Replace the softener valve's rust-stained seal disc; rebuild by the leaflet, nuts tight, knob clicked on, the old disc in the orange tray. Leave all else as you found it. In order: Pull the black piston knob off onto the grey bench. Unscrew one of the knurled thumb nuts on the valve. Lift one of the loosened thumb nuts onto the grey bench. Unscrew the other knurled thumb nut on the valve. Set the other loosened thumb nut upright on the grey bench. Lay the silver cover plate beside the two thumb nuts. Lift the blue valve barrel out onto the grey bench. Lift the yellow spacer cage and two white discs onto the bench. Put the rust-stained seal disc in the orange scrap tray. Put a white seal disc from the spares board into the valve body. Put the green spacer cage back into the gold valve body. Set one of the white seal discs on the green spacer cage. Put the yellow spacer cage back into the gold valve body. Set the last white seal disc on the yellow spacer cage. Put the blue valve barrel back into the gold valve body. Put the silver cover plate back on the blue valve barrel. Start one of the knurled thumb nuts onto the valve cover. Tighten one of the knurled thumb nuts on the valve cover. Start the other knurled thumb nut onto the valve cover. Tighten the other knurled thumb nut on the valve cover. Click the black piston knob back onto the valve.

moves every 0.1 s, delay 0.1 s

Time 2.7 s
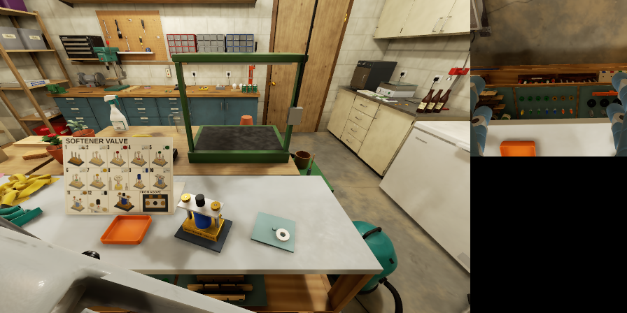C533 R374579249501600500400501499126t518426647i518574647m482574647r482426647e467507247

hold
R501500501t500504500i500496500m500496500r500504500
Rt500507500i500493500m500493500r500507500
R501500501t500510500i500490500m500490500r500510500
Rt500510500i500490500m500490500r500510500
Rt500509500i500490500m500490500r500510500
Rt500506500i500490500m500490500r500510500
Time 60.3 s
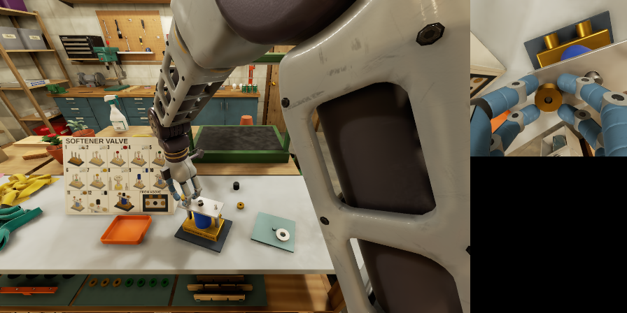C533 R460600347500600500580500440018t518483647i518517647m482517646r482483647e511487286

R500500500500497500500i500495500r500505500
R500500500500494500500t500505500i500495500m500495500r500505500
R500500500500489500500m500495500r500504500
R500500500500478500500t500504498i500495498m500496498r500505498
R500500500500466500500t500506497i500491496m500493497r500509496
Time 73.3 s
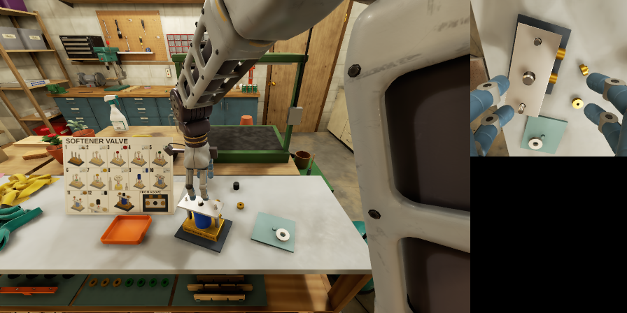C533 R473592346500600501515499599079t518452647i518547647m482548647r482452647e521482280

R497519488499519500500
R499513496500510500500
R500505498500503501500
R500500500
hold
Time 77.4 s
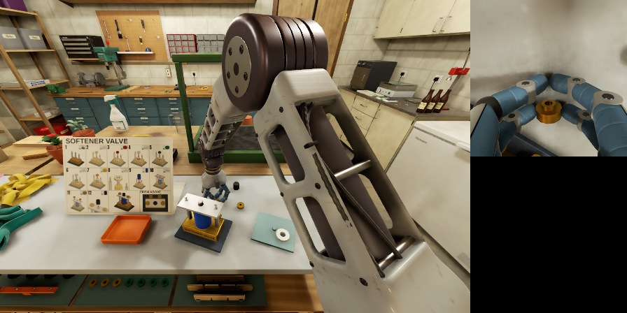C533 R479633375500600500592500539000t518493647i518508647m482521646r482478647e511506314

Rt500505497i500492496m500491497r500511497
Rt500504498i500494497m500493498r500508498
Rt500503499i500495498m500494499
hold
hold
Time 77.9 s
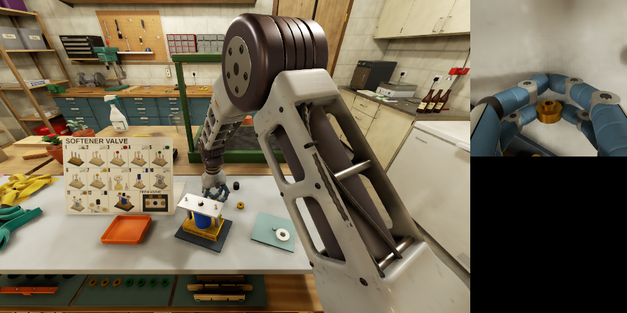C533 R479633375500600500592500539000t518494646i518506646m482520646r482480646e510506314

hold
R500496500
R500491500500499500500
R500488500500489500500
R499488501500477500500t500502499i500496499
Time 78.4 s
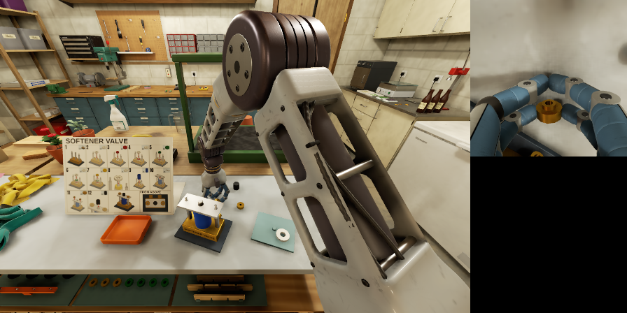C533 R479630375500600500591500541000t518494646i518506646m482520647r482480646e511505313

R496492503500463500500
R493497505500453500500i500496498
R494504505500449500500
R496508504501452500500
R498512502501469500500
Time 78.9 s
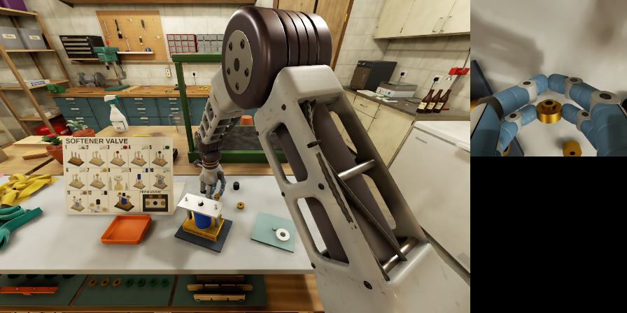C533 R477629377500600500539500592000t518493646i518506646m482520647r482480646e510506314

R499512501500487500500
R500508500
hold
hold
hold
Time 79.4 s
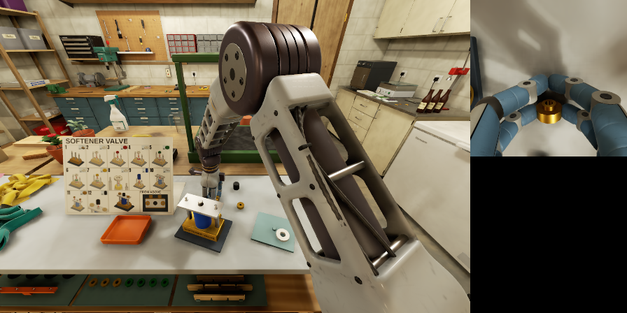C533 R476633378500600500521500598000t518494646i518506646m482520647r482480646e509508315

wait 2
R500501500t500501499i500498499m500495499r500505499
Rt500493500i500506500m500499499r500500499
Rt500482501i500518501m500506500r500493500
Rt500477501i500523501m500510500r500490500
Rt500483500i500519500m500510500r500490500
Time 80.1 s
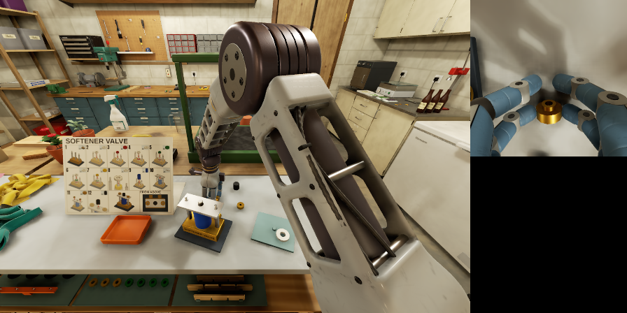C533 R476633378500600500521500598027t518477647i518520647m482525647r482475646e509508315

Ri500510500m500506500r500494501
Rt500498500m500502500r500498500
R500499500
R500492500
R500484500
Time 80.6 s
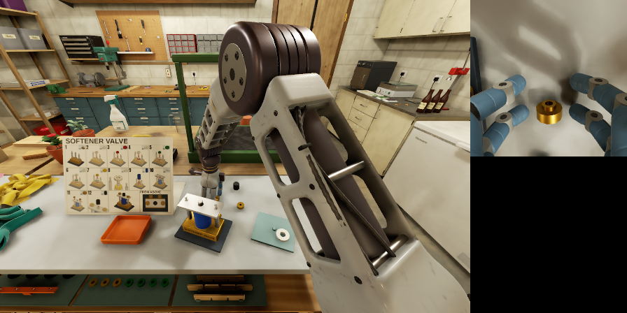C533 R476632377500600500521500598045t518469647i518530647m482530647r482470646e509507315

R500478500
R500477500
R500484500
hold
hold
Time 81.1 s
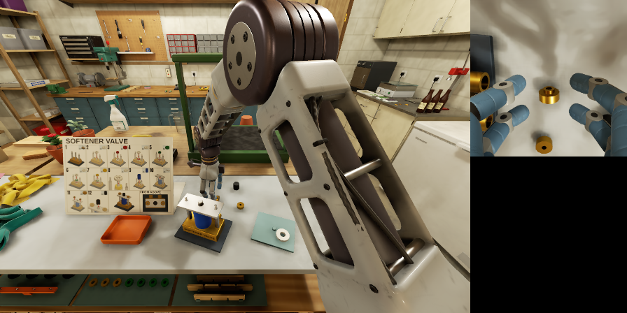C533 R476623377500600500521500598045t518469647i518530647m482530647r482470646e511503312

R504500499502500512500
R509499498505500523500
R514498499506501526500
R511500499505500524500
R511500498505500523500
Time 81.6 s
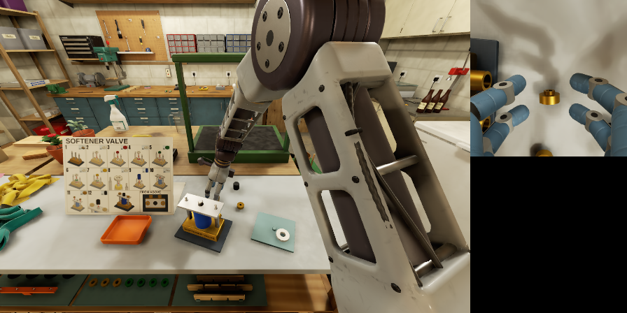C533 R479623377467594506521501598045t518469647i518530647m482530647r482470646e523498310

R511500498505500523500
R511500498505500524500
R510501498505500526500
R510501498506500528500
R510502499507500529500
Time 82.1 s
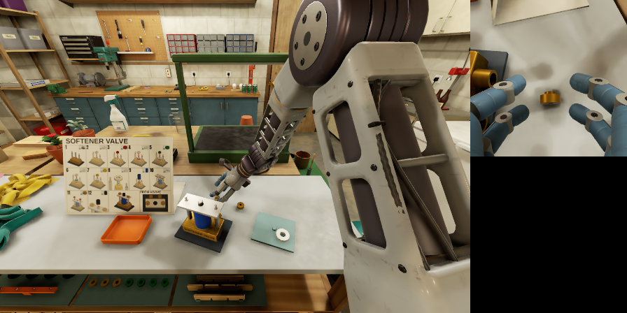C533 R483622376429569514521501598045t518469647i518530647m482530647r482470646e535500316

R510501498507500530500
R509502498506500530500
R509501499506500528500
R506501499504500518500
hold
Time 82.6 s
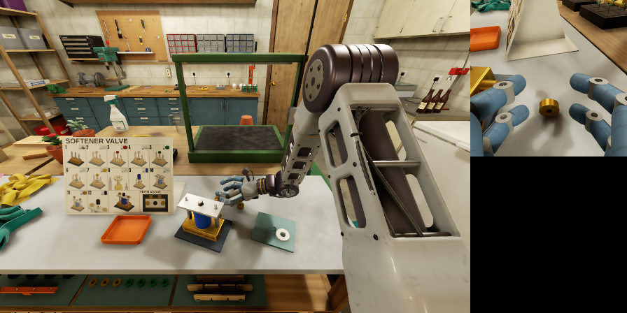C533 R487622375407529521522500598045t518469647i518530647m482530647r482470646e546515330

hold
hold
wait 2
R499500500
hold
R499501500
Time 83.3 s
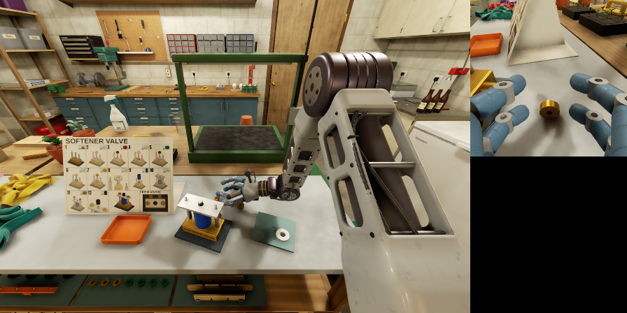C533 R487622375406528520521500598045t518469647i518530647m482530647r482470646e546516331

hold
hold
hold
R494508501
R488515502
R487518502
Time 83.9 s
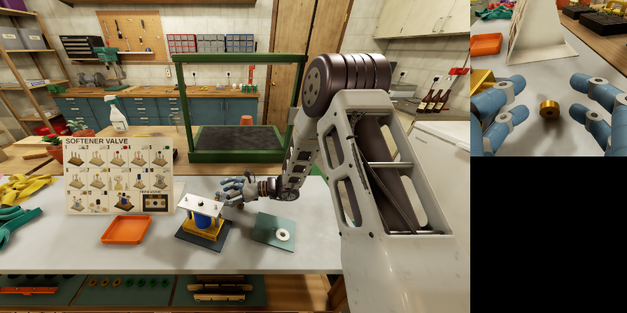C533 R485624376406528520521500598045t518469647i518530647m482530647r482470646e544518333

R490514501
R493510502
R495506502
hold
R499501499
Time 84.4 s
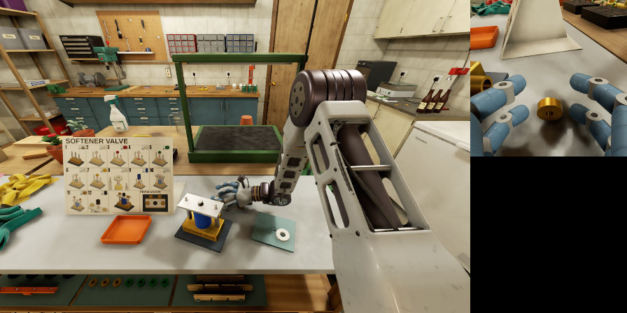C533 R481629377406528520521500598045t518469647i518530647m482530647r482470646e541522336

hold
hold
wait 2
R501500501
hold
hold
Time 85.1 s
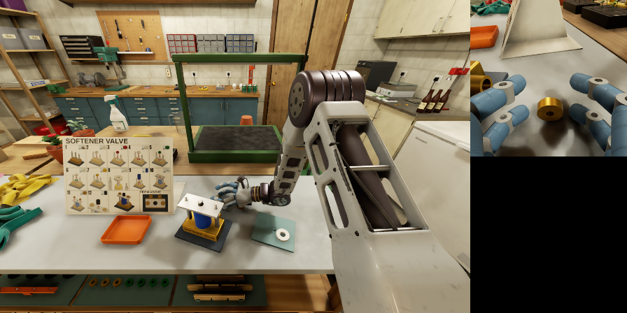C533 R481630377406528520521500598045t518469647i518530647m482530647r482470646e541522336

hold
Rt500504500i500496500m500497500r500503500
Rt500506500i500494500m500495500r500505500
Rm500495500
Rt500506500i500494500m500495500r500505500
Rt500506500i500494500m500495500r500504500
Rt500506500i500494500m500495500r500504500
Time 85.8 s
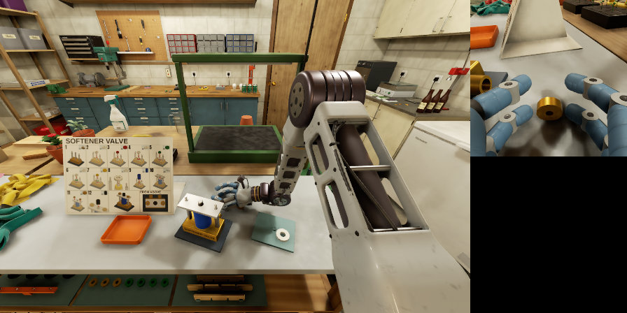C533 R481630377406528520521500598030t518477647i518523647m482525647r482475646e541523336

Rt500506500i500494500m500495500r500504500
Rt500506500i500494500m500495500r500504500
Rt500506500i500494500m500495500r500504500
Rt500506500i500494500m500500499r500499500
Rt500506500i500494500m500500499
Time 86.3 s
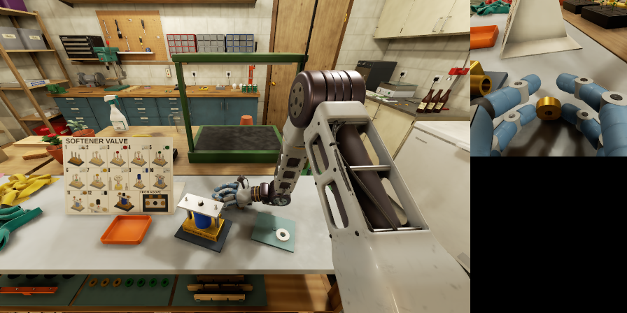C533 R481630377406528520521500598012t518487647i518514647m482520647r482479647e541522336

Rt500506500i500494500
Rt500506500i500494500r500501500
Ri500494500m500501500r500501500
Rt500502499i500495498m500495499r500506499
Rt500505496i500491495m500490497r500510497
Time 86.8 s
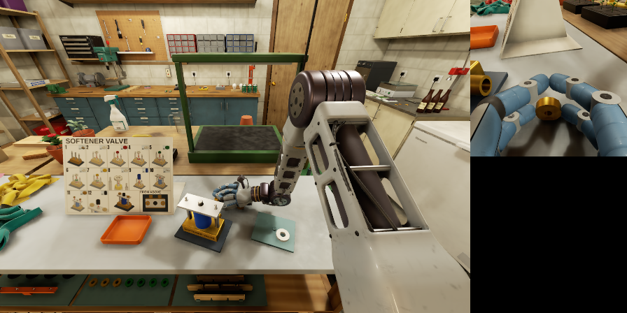C533 R481630377406528520521500598000t518494647i518507647m482520646r482479647e541523336

Rt500502498i500496497m500495499r500505499
hold
Rr500504499
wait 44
R500499500
R500496500
R500492500
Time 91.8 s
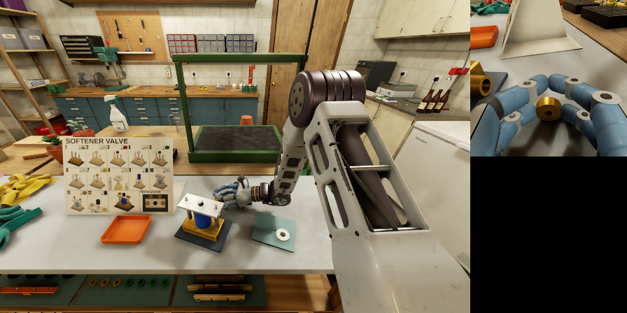C533 R481629377406528520521500598000t518494646i518507646m482520646r482479647e541522335

R500487500
R500484500
R500484500
R500485500500500499500
R498490500499500494500
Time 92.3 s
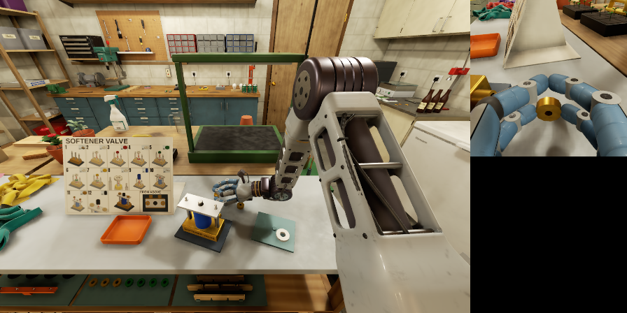C533 R481622377406529520521500598000t518494646i518507646m482520646r482479647e542516331

R497495501497500488500
R496498501496500484500
R497499501496500483500
R496499501497500483500
R496499501497500483500
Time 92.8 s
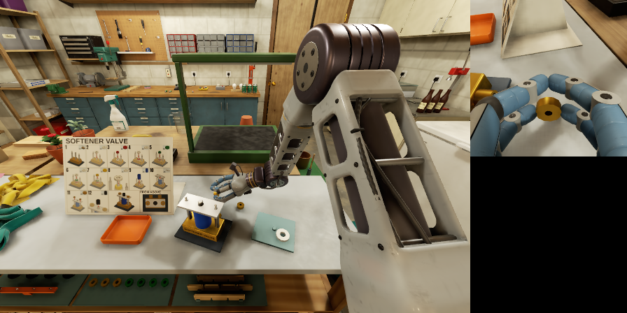C533 R480621377417553518521500598000t518494646i518507646m482520646r482479647e537505322

R496498501496500482500
R496499501496500482500
R496500501497500483500
R496500501497500483500
R496500502496500483500
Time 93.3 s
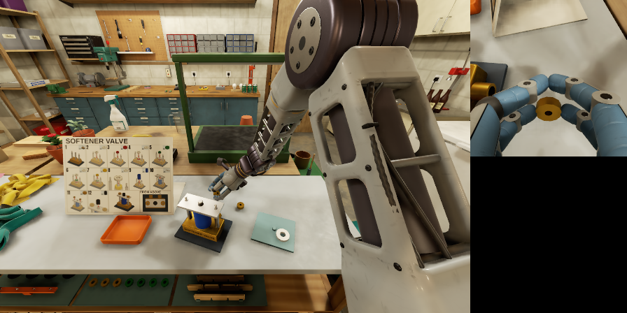C533 R478622377437577513521500598000t518494646i518507646m482520646r482479647e530499314

R495500502496500483500
R495500501497500484500
R495500501497500484500
R496501501496500483500
R496502501496501483500
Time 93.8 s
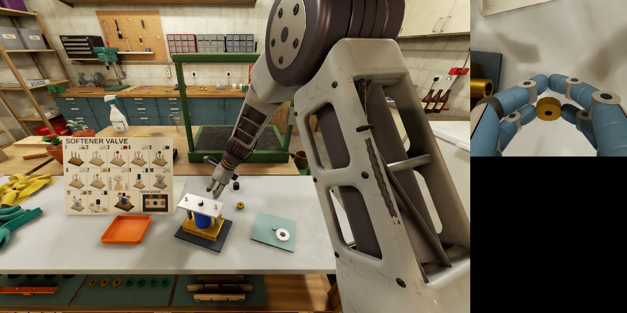C533 R477623378463593507520500598000t518494646i518507646m482520646r482479647e523498311

R496502500496501483500
R496503500497500483500
R496503500497500483500
R497503500496500483500
R497503501496500483500
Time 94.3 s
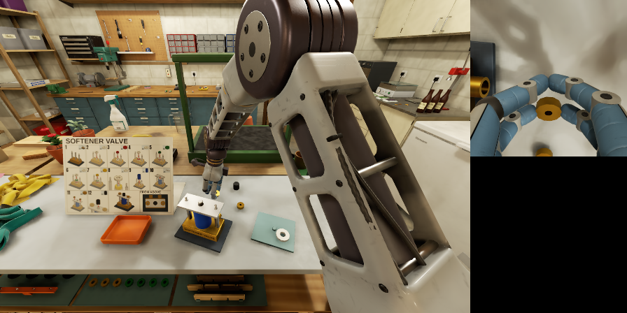C533 R476624378493600501521500598000t518494646i518507646m482520646r482479647e513502312

R497504501497500484500
R498509500498500489500
R499514500
R500516500
R500515500
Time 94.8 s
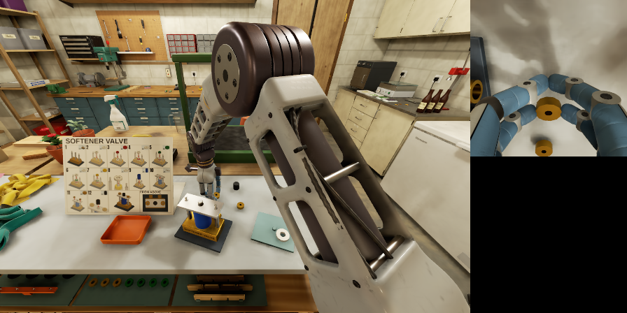C533 R476630378509600498521500598000t518494646i518507646m482520646r482479647e507509315

R500511500
R500507500
R500504500
R500503500
R500502500
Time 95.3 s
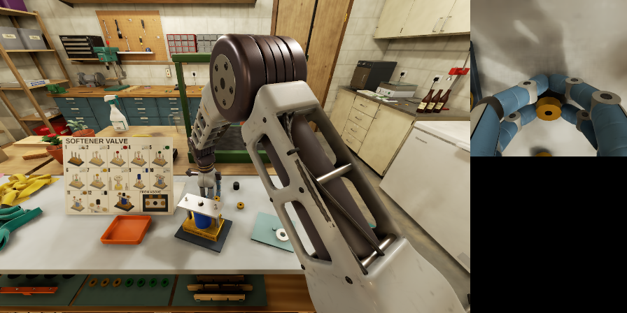C533 R476633378509600498521500598000t518494646i518507646m482520646r482479647e506511316

hold
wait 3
Rt500501499i500498499m500496499r500503499
Rt500493500i500506500m500501499r500499499
Rt500482501i500517501m500507500r500494500
Rt500478501i500523501m500510501r500491501
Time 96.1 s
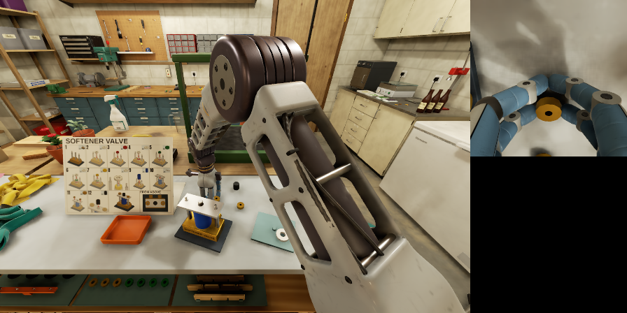C533 R476634378509600498521500598003t518490646i518509646m482521646r482479646e506511316

Rt500483500
Rm500505500r500495500
hold
hold
hold
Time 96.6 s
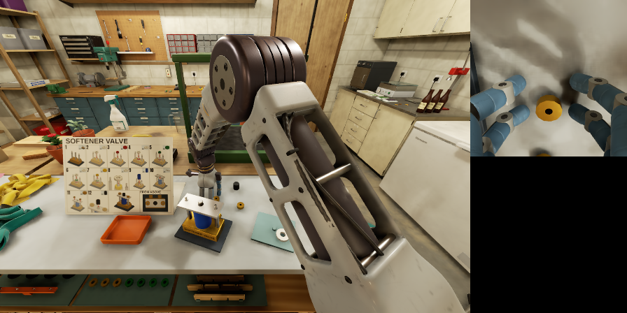C533 R476634378509600498521500598045t518469646i518530647m482530646r482470647e506511316

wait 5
R500499500
R500495500
R500489500
R499482500
R499477501
R499473501
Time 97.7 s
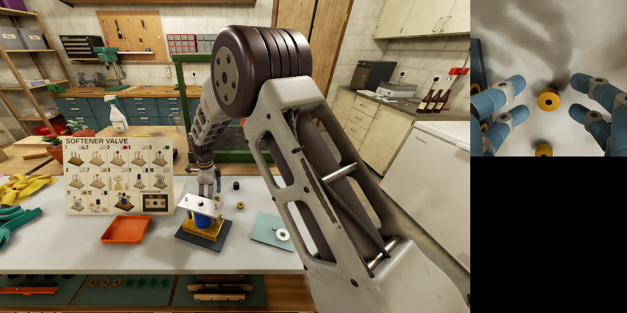C533 R475627378508600498521500598045t518469646i518530647m482530646r482470646e507507314

R499474500
R499484499
hold
hold
hold
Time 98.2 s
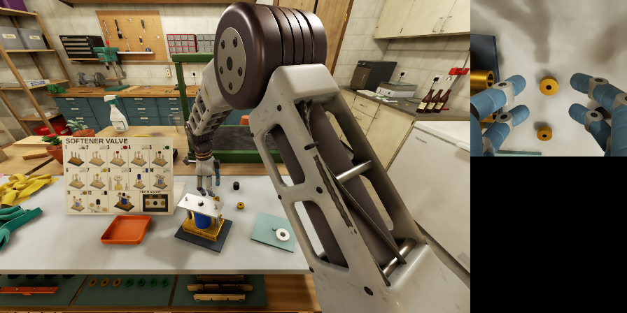C533 R475620378509600498521500598045t518469646i518530647m482530646r482470646e508505311

R500488500500501501500t500498500i500503499m500503500r500497500
R500474498500502501500t500494500i500506499m500506500r500494500
R500459493501502502500t500491500i500509500m500509500r500491500
R499453486501503502500t500489500i500511500m500511500r500489500
R499452475500503502500t500489500i500512500m500512500r500488500
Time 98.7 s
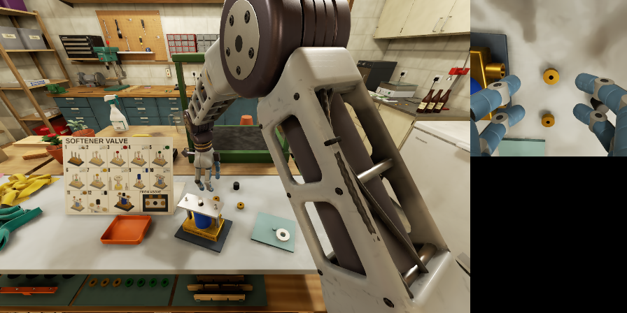C533 R475605375506600499524499597062t518460646i518539647m482538647r482462647e512497304

R497459466500503502500t500491500i500510500m500510500r500490500
R497469457500503502500t500495500i500506500
R496481451500504503500
R496496449500504503500
R497506452500503502500
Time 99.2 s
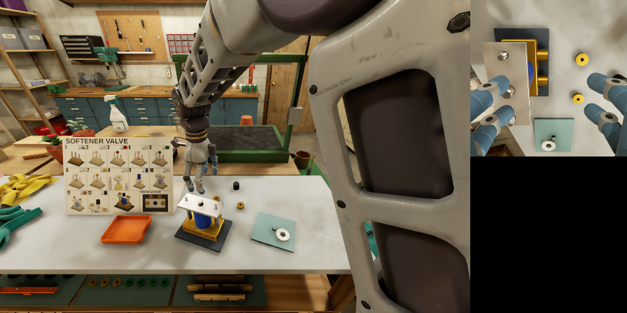C533 R473592353501600500530500595080t518452647i518548647m482548647r482452647e519484285

R498514466500502501500
R499516482
R500512493
hold
hold
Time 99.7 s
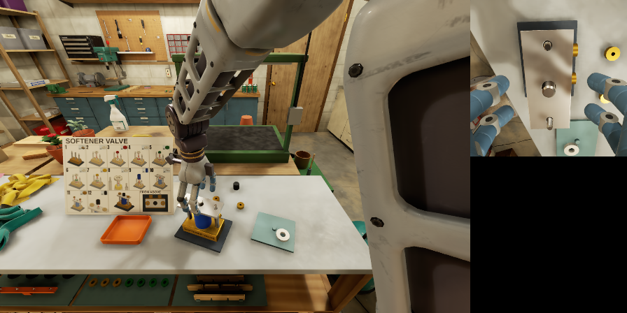C533 R473597343500600500532500595080t518452647i518548647m482548647r482452647e520482280

hold
R500514501t500504500i500497500m500496500r500504500
R500525501t500508500i500493500m500493500r500507500
R500521501t500511500i500490500m500490500r500510500
Rt500511500i500489500m500489500r500511500
